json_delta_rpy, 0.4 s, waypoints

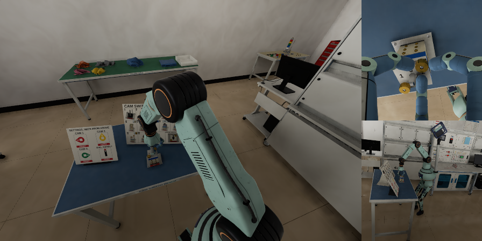R 499 54 98, 0 0 -100, -88 -48 0, 24, tips 0 -20 132, 17 10 133, -17 10 133. Base. Camera 41 164 748, 61 -41 -68, -56 -83 0

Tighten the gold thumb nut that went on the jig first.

{"arm": {"position": {"x": -1.4, "y": 2.2, "z": 22.7}, "rotation": {"roll": 0.0, "pitch": 0.0, "yaw": 8.3}, "thumb": {"thumb_x": 0.0, "thumb_y": 0.1, "thumb_z": 0.0}, "index": {"index_x": 0.0, "index_y": 0.2, "index_z": 0.0}, "middle": {"middle_x": -0.1, "middle_y": 0.1, "middle_z": 0.0}}, "base": {"forward": 0.1, "left": 0.0, "turn_left": 0.0}}
